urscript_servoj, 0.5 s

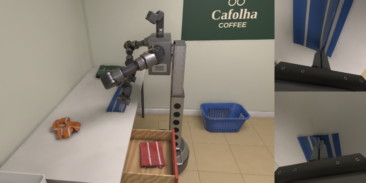R joints 76 31 -126 124 -56 -55 86, 399 -227 832, 38 0 -93, -93 0 -38, 2. L joints 72 32 -123 126 -63 -58 -90, 378 233 831, 37 1 -93, -93 0 -37, 2. Torso joints 825. Base. Camera -4 1602 1723, 14 -88 -46, -99 -14 -4
servoj([1.3185, 0.5373, -2.1911, 2.1555, -0.9855, -0.9658, 1.4998]) # right
rq_move(250) # right
servoj([1.2630, 0.5529, -2.1485, 2.2012, -1.0943, -1.0168, -1.5630]) # left
rq_move(251) # left
set_torso([0.825])
set_base([0.000, 0.000, 0.0000])

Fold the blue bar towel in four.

servoj([1.3153, 0.5409, -2.1914, 2.1593, -0.9817, -0.9699, 1.4915]) # right
rq_move(209) # right
servoj([1.2533, 0.5781, -2.1432, 2.2096, -1.0556, -1.0308, -1.6184]) # left
rq_move(209) # left
set_base([0.000, 0.000, -0.0003])
